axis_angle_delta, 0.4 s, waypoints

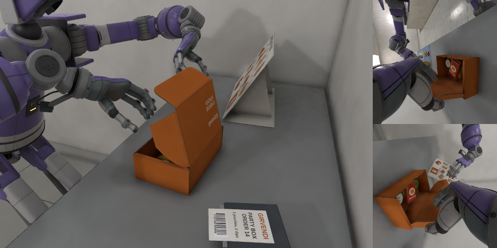R 500 -109 1040, 75 2 -66, 2 100 5, 50, tips 15 14 125, 21 79 125, 4 80 125, -12 80 122. L 549 179 1063, 69 -36 -63, 54 83 11, 50, tips 15 -15 124, 21 -79 125, 4 -79 125, -13 -80 122. Base. Camera 794 -613 1336, -29 83 -47, 94 34 0

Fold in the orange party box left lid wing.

right position: 0.9 -1.3 1.9; rotation: -0.51 -0.28 0.81 11.9; gripper: 5.0; thumb: 0.0 0.0 0.0; ring: 0.0 0.0 0.0
left position: 0.5 -0.1 -0.2; rotation: 0.01 -0.07 -1.00 0.5; gripper: 5.0; thumb: 0.0 0.0 0.0; index: 0.0 0.0 0.0; middle: 0.0 0.0 0.0; ring: 0.0 0.0 0.0
base: 0.0 0.0 0.0
